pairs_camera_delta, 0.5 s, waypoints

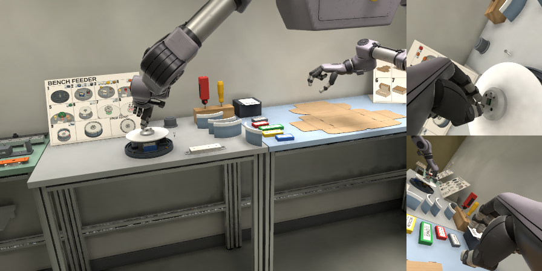R 498 -216 1483, -50 76 40, -84 -55 0, 40, tips 15 19 124, 23 74 126, 5 75 125, -11 40 66, -27 38 60. L -235 -42 1336, -25 86 46, -9 45 -89, 4, tips 15 -37 124, 21 -55 125, 5 -57 125, -11 -40 64, -27 -38 58. Base. Camera 503, -6 -94 -34

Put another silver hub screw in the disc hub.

R: position x=+0 y=+0 z=+0 grip=-1 thumb thumb_x=+0 thumb_y=-1 thumb_z=+0 index index_x=+0 index_y=+0 index_z=+0 middle middle_x=+0 middle_y=+0 middle_z=+0 ring ring_x=+0 ring_y=+0 ring_z=+0 little little_x=+0 little_y=+0 little_z=+0 | L: position x=+0 y=+7 z=+2 rotation rx=-0.3 ry=+0.2 rz=-0.3 grip=-1 thumb thumb_x=+0 thumb_y=-1 thumb_z=+0 index index_x=+0 index_y=+1 index_z=-1 middle middle_x=+0 middle_y=+0 middle_z=+0 ring ring_x=+0 ring_y=+0 ring_z=+1 little little_x=+0 little_y=+0 little_z=+0 | base forward=+0 left=+0 turn_left=+0.0
